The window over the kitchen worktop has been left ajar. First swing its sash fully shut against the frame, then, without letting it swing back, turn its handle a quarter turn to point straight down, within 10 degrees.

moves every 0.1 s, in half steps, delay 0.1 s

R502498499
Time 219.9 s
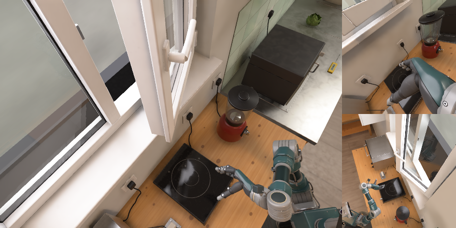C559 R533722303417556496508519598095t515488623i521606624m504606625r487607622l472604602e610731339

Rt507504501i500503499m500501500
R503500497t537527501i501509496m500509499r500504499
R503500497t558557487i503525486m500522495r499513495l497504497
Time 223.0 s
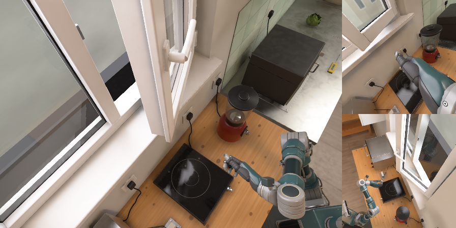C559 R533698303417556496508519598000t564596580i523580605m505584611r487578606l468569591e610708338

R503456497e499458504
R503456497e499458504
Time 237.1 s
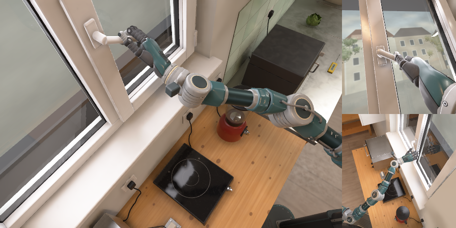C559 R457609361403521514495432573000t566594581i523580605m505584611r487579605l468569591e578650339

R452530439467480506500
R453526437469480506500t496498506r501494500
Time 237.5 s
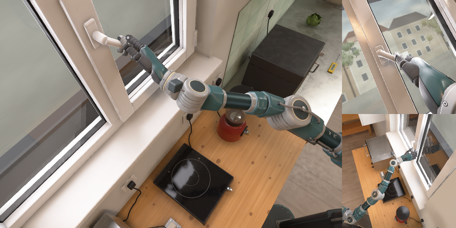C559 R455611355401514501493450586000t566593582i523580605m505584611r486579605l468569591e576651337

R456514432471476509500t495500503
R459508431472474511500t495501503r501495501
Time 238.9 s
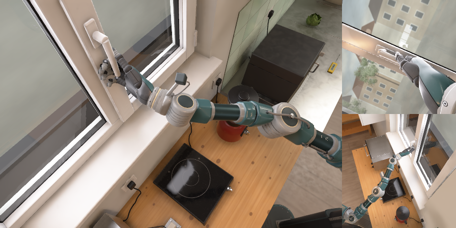C559 R447607339410468471469500595000t564595580i523580605m505583611r487578606l468569591e572654332

R496490468509494496500
R502488484512498493500t498500501
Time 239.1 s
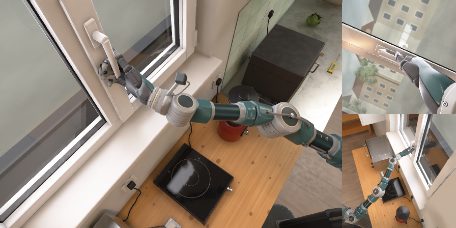C559 R447607339410468471469500595000t564595580i523580605m505583611r487578606l468569591e573654332

R511488505513506491500m500502500
R522488525513514491500e518482526
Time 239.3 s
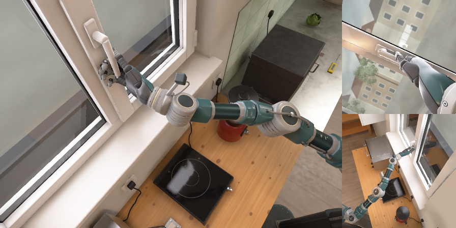C559 R447607339409470471470498595000t563596580i523580605m504583611r487577606l468569591e573654333

R534488544510520494500t500499502r501498501e522482533
R543492562505524497500m500503500e522488539
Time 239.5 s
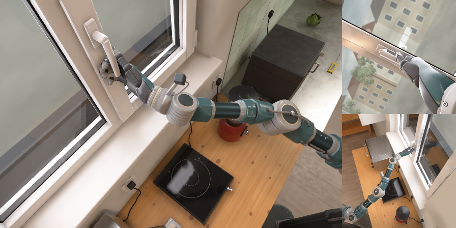C559 R447607340407473474474495597000t562596581i523580605m504583611r488575606l468569591e574652335

R550498567501522498500t502500499m501500500r499503500
R556498555500518500500m500501500r498503499
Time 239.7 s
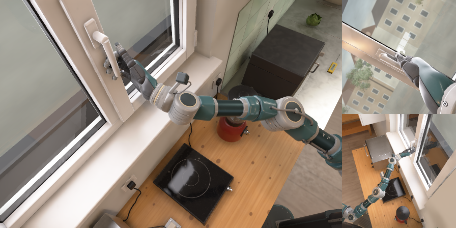C559 R450606345405475481482494598000t562595582i523581605m505584611r489575606l468569591e577650339

R561498519500512500500t502500498
R566498477500506500500t501500499r499502500
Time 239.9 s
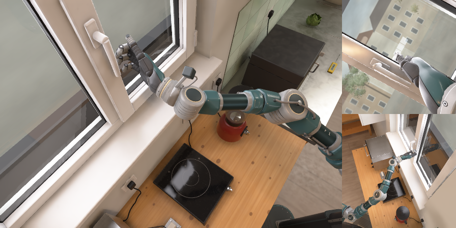C559 R456606353404475488489494599000t563596581i523580604m505585611r488577606l468569591e581649346

R575496438m500499500
R582496421
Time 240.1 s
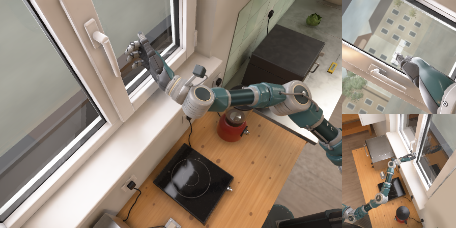C559 R462606353404475491492494600000t564596580i523580604m505585611r487578605l468569591e585648352

R581496425
R572496443
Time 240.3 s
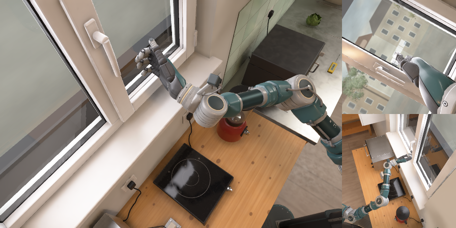C559 R470606345404475491492494600000t564596580i523580604m505584611r487579606l468569591e589647356

R544498466
hold
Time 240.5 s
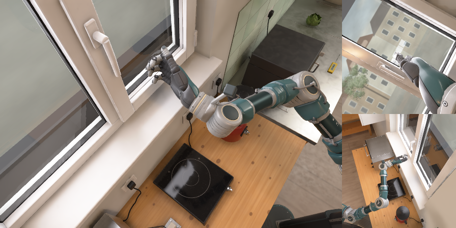C559 R478606339404475491492494600000t564596580i523580604m505584611r487579606l468569591e592646358

hold
hold
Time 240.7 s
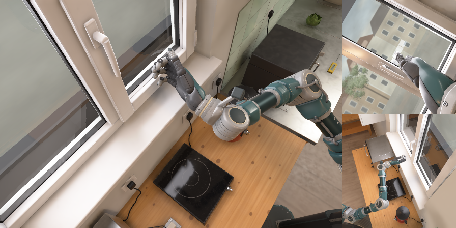C559 R480606338404475491492494600000t564596580i523580604m505584611r487579606l468569591e593646359

R504496493
hold
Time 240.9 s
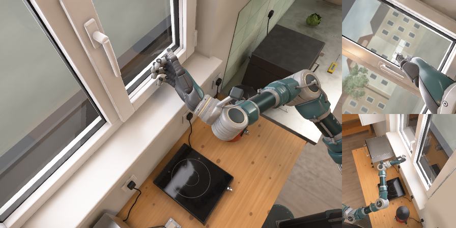C559 R479607338404475491492494600000t564596580i523580604m505584611r487579606l468569591e593646359

hold
hold
